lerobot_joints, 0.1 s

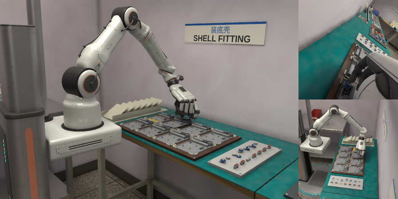R joints -14 38 96 -64 71 105, 653 6 23, 0 -1 -100, 11 -99 1, 22, tips 24 39 155, 23 102 158, 9 63 99, -14 59 88, -30 56 79. Torso joints 484. Base. Camera -340 -998 456, 58 78 -23, 81 -59 2
{"j1.pos": -13.9, "j2.pos": 37.8, "j3.pos": 95.8, "j4.pos": -63.5, "j5.pos": 71.4, "j6.pos": 105.3, "grip.pos": 16, "thumb_x.pos": 24.1, "thumb_y.pos": 39.3, "thumb_z.pos": 154.8, "index_x.pos": 23.0, "index_y.pos": 101.7, "index_z.pos": 158.1, "middle_x.pos": 8.9, "middle_y.pos": 62.6, "middle_z.pos": 99.0, "ring_x.pos": -13.8, "ring_y.pos": 58.7, "ring_z.pos": 87.7, "little_x.pos": -30.5, "little_y.pos": 55.6, "little_z.pos": 79.4, "t1.pos": 484.1, "forward.pos": 0.0, "left.pos": 0.0, "turn_left.pos": 0.0}

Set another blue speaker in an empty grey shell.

{"j1.pos": -14.0, "j2.pos": 39.3, "j3.pos": 95.5, "j4.pos": -63.3, "j5.pos": 70.2, "j6.pos": 106.5, "grip.pos": 12, "thumb_x.pos": 24.2, "thumb_y.pos": 39.5, "thumb_z.pos": 154.8, "index_x.pos": 24.0, "index_y.pos": 94.0, "index_z.pos": 155.1, "middle_x.pos": 8.9, "middle_y.pos": 62.2, "middle_z.pos": 104.2, "ring_x.pos": -13.8, "ring_y.pos": 58.4, "ring_z.pos": 90.3, "little_x.pos": -29.7, "little_y.pos": 54.7, "little_z.pos": 81.7, "t1.pos": 484.0, "forward.pos": -0.1, "left.pos": 0.1, "turn_left.pos": 0.0}
